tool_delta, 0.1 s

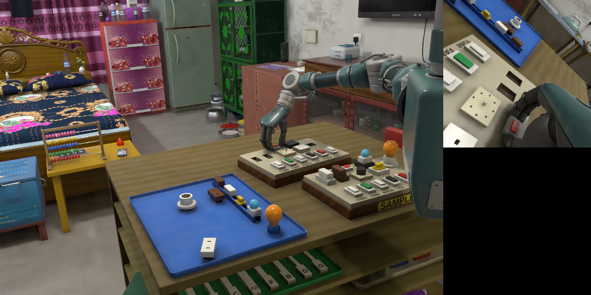R 157 471 1331, 0 100 0, -86 0 -51, 25, tips 15 26 124, 24 66 125, 6 65 125, -10 42 56, -22 42 51. Base. Camera 528, -2 33 94, 100 6 0

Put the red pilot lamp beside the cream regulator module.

R500500500500500500485t500504499i500498499m500497499r499500501l501499501 B500500500
